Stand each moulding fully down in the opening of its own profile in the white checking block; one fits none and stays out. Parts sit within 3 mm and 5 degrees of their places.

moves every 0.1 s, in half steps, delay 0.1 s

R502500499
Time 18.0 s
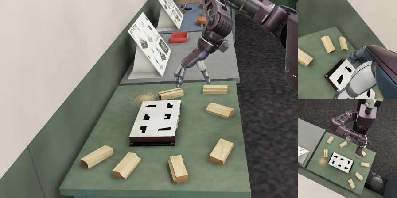C526 R523619511500600500400500495081t513490603i518589604m503590605r489590602l476588586e555553576

R502496499
R501488498e500488500
R501476496e501476498
R503464497e501464498
R503454497e502458501
R502446499e501454502
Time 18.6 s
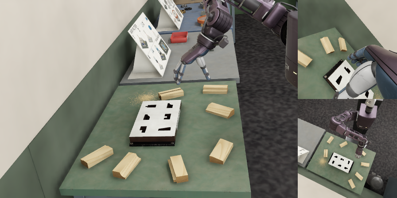C526 R523614511500600500400500495081t513490603i518589604m503590605r489590602l476588586e555549576

R501448498e501452502
R501450498e502452501
R501456496e500456500
R503456497e500458500
R502458499e498458499
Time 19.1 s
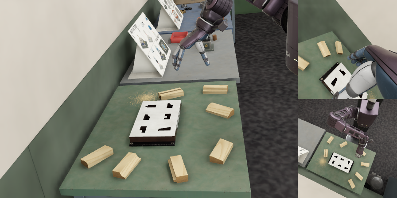C526 R523602511500600500400500495081t513490603i518589604m503590605r489590602l476588586e555537577

R502456499e500456500
R501454498e500456500
R501456496e500456500
R503456497e500456500
R503456497e500456500
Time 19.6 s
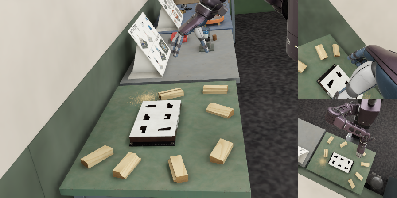C526 R523591511500600500400500495081t513490603i518589604m503590605r489590602l476588586e555526577

R502454499e500456500
R501456498e498456499
R501454498e500454500
R501456496e501454498
R503456497e500456500
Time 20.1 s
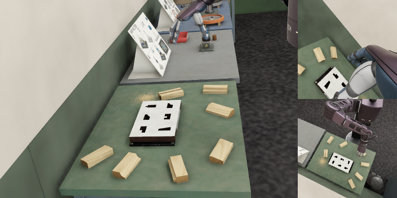C526 R523580511500600500400500495081t513490603i518589604m503590605r489590602l476588586e555515577

R503458497e498458499
R502464499e496460499
R501474498e497468497
Re499482498
hold
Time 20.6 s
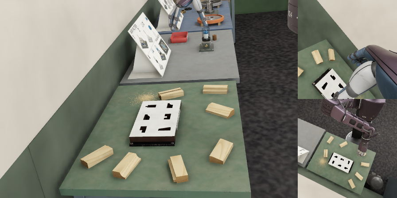C526 R523570511500600500400500495081t513490603i518589604m503590605r489590602l476588586e555505577

R503498497
hold
hold
hold
B501499502
B503496511
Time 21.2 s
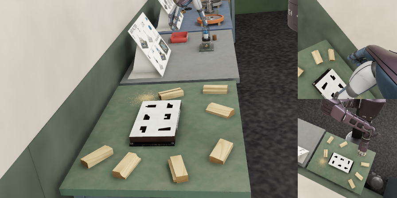C526 R523570511500600500400500494081t513490603i518589604m503590605r489590602l476588586e555504576

B507491526
B512486542
B516481554
B520478564
B522476571
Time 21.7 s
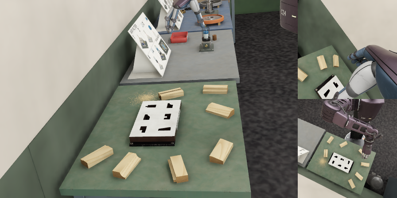C526 R520570502500600500402500481081t513490603i518589604m503590605r489590602l476588586e544504572

B523475574
B522475574
B521477570
B519479562
B515483551
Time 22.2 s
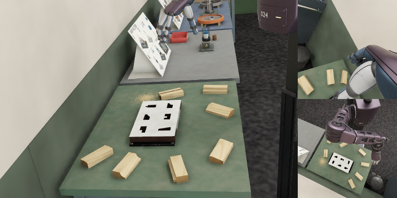C526 R514570484500600500410500457081t513490603i518589604m503590605r489590602l476588586e520504558

B511487538
B506492523
hold
hold
hold
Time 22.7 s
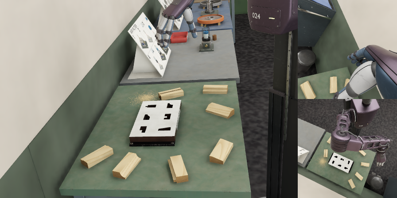C526 R514570477500600500414500448081t513490603i518589604m503590605r489590602l476588586e511504549

hold
hold
hold
hold
hold
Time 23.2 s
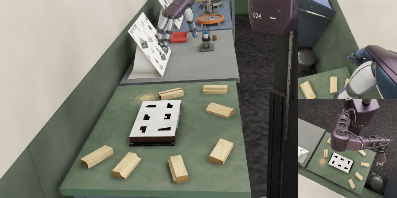C526 R514570477500600500414500448081t513490603i518589604m503590605r489590602l476588586e511504550

hold
Rm500497500
Ri498500500m500480498r500487501l500496502
Ri496500500m501457483r500463494l502476506
Ri496500500m502454463r502448471l505451493
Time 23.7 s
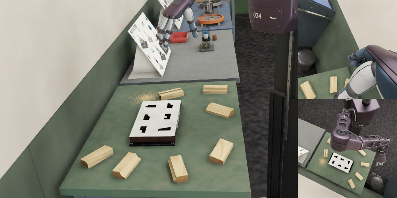C526 R514570477500600500414500448080t513490603i517589604m503575604r489581603l476584588e511504550

Rm501472464r502461456l506451469
Rm501490479r502485465l504474462
Rm500498493r501497485l501495473
Rm500499495r500500497
Rt500503501i499497501r500500496l500500496
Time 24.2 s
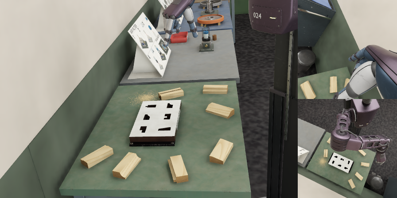C526 R514570477500600500414500448060t513489603i513588604m505536565r492534559l482533553e511504550

R510496511500486500500t500512501i499488501r500500496l500500498
R518492525498470499500t500511501
R527516546497446497500t500505500i500497500
R537554564495426495500t500504500i500499500
R543582573496414493500t500506500i501494500e464578606
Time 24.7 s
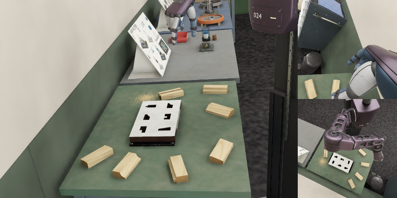C526 R518572483501600499431500428044t513500605i512578606m505536562r492534556l482533550e509506558

R545590574498410493500t500502500i500499500e473582602
R545590572498408493500t500508500i500493500e486574593
R546590570498410493500t500499500i500502500e493578581
R546592570500410492500e494584569
R544592569502412492500e495582550
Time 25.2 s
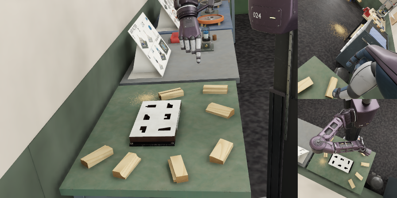C526 R528594502508600500500500400036t513506605i513573606m505536562r492534556l482533550e503525582

R544592569502412492500e496580530
R544594569502412492500e495574517
R546596570503410495500
R546596570505408495500
R546596570505408495500e489570470
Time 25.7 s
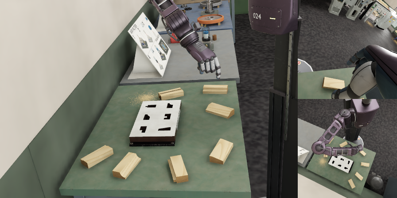C526 R539617520510599509569500428040t513503605i513576606m505536562r492534556l482533550e501544588

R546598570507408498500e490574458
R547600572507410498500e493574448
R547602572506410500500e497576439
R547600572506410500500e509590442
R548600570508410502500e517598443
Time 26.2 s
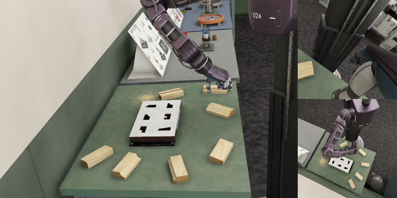C526 R550642538501598519600499497040t513503605i513576606m505536562r492534556l482533550e499562577

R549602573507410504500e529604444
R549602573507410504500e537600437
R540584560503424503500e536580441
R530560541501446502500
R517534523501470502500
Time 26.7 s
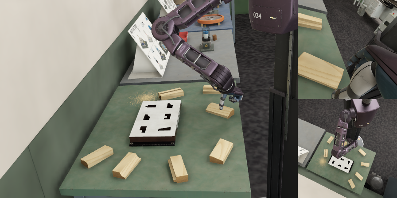C526 R560666555485597519577499564040t513503605i513576606m505536562r492534556l482533550e506586563

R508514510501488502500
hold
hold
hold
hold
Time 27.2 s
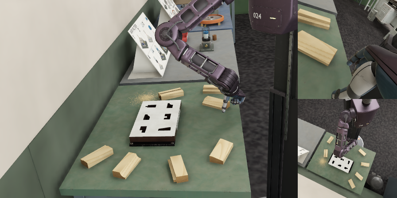C526 R561669557482597518571500571040t513503605i513576606m505536562r492534556l482533550e509590559

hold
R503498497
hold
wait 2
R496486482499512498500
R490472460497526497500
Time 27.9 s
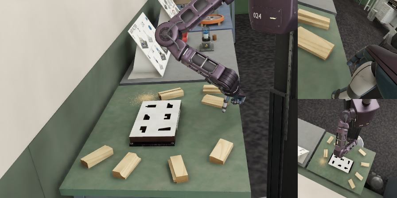C526 R561668557482597518571500570040t513503605i513576606m505536562r492534556l482533550e509590559

R480470428491548496500
R474480402489566493500
R469488388486576492500
R469492384483580493500
R469498384482580497500
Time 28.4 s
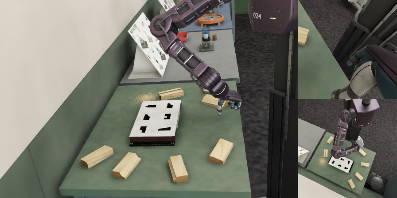C526 R556663536496599516596500528040t513503605i513576606m505536562r492534556l482533550e505584564

R471506385484580500500
R471512385483580502500e508512502
R473516390484578504500
R479522414486560505500
R490526446491538504500
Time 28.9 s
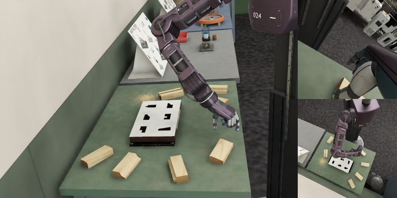C526 R549665508501600503593500462040t513503605i513576606m505536562r492534556l482533550e506586566

R496520474495518503500
hold
hold
hold
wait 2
R502504499
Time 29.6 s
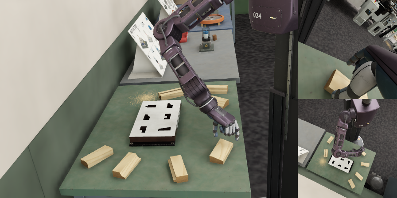C526 R547668503500600500588500452040t513503605i513576606m505536562r492534556l482533550e508589565

R502510499
R502512499
R502512501
R500512500
R501512498
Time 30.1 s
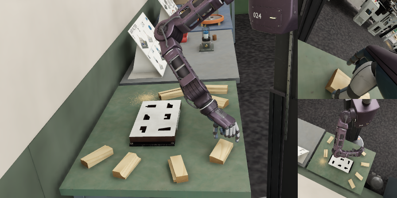C526 R548670503500600500588500452040t513503605i513576606m505536562r492534556l482533550e509590565

R502512499
R502512499
R502512499
R502512499
R502512499
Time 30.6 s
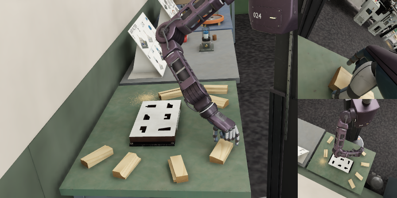C526 R547674503500600500588500452040t513503605i513576606m505536562r492534556l482533550e510592564

R501512498
R501512498
R502512499
R502512499
R502512499
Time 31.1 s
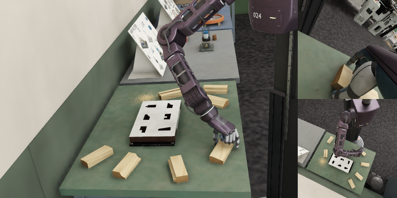C526 R547677503500600500588500452040t513503605i513576606m505536562r492534556l482533550e511594563

R502500499i500501500
R500500500t500506500i500496500r500500499
Rt500511500i500490500m500500498r500500498l500500498
Rt500514500i500486500m500500497r500500497l501500498
Ri501488499l501500498
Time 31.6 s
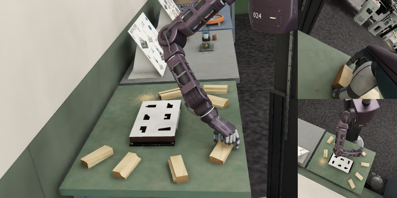C526 R548677503500600500588500452034t513507605i513573606m505536562r492534555l482533549e511594563

Rt501513498i501486498m500500497r500500498l501501498
Rt501511498i501489498r500500498l500500499
R500500500500502500500t500504500i500496500m501500500r500500499
R498500501t499500500i500499500m500500505r500500504l500499503
R498500501t500505499i500494499m500500503r500500503l500500502
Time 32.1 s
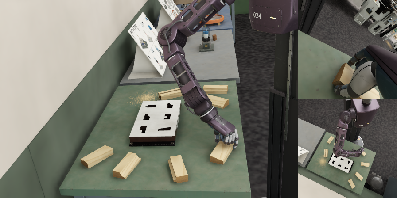C526 R547677503500600500587500451027t513512605i513568605m505536558r492533552l482533547e511594563

R498498499t501506499i501492499m500501499r500501500l500501500
R501482496507504498500t501507499i500493499m500500497r500500498l500500498
R503460488514508493500m500500497r500500498l500500498
R503438474520518487500m500500497r500500498l500500498
R499424456525528482500
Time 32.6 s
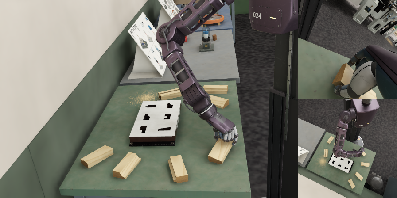C526 R547672503503600506585500448027t513512604i512567605m505537558r492534552l482533547e510593563

R489424441528538479500
R477432430527546476500r500501499l500501499
R459448427526554474500e493484465
R444462429522558473500e497490470
R438480446517554474500
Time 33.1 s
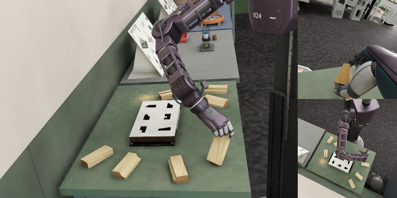C526 R542656488529593522560500420027t513512604i512567605m505537556r492535550l482534545e507587555

R442494462512548478500
R463502482506530487500
R486502492502514494500
R501500498
hold
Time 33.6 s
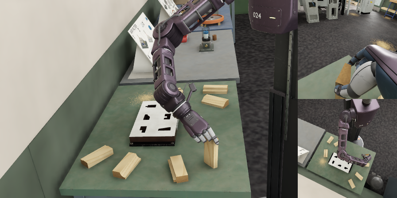C526 R532654481547586518535500406026t513513604i512567605m505537556r492535550l482534545e508588553

hold
R490484514499516502500t500508499i502491499r500500499
R477468531498538501500t500514498i502486498m500500499
R460462556497562503500t500519497i502481497m500501498r499501498l500500499e476454614
R455466569495576503500t501519497l500501498e482442623
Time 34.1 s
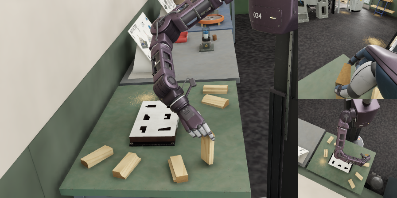C526 R529650484548587509519500402026t512513604i513566605m505537556r492535550l482534545e506586560

R458472563495574503500m500501498r500501498e489440605
R468476551496564501500e505464590
R474480543496558499500t502519496e530502591
R473482549498562499500e559536607
R464482557499570504500
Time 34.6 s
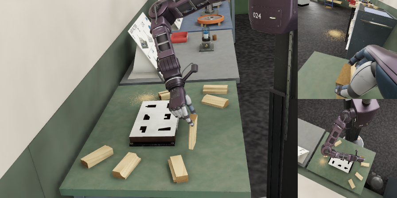C526 R519644498543588479462496407026t512513604i513566605m505538553r492536548l481535543e506576586

R456484563498578506500
R452486566498584506500
R451492570498590506500
R449498569500592506500
R452502566500588506500
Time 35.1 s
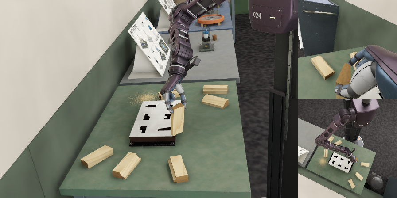C526 R507641514517588456412493452026t512514604i513566605m505538553r492536547l481535543e525586608

R456506557500580506500
R465508547503566505500
R474514537503552503500
R483518525503538503500
R491520512502522501500
